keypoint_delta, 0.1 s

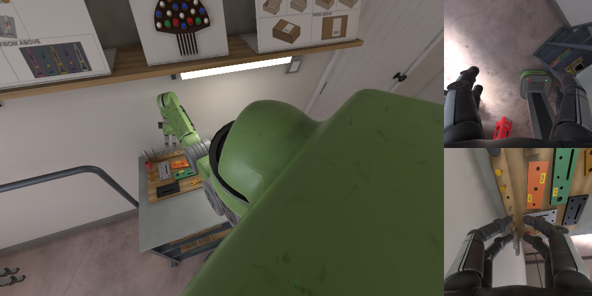R -276 665 581, -19 98 -4, 19 0 -98, 16, tips 18 -16 146, 18 16 146, -18 16 146, -18 -16 146. L -627 594 -55, 0 100 0, 48 0 88, 126, tips 18 74 147, 18 -74 147, -18 -74 147, -18 74 147. Base. Head -61 51. Camera 1648, 0 78 63, 100 0 0

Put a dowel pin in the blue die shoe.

R498510500502500512490500502t500500500i500500500m500500500r500500500 L500500500 B500500500
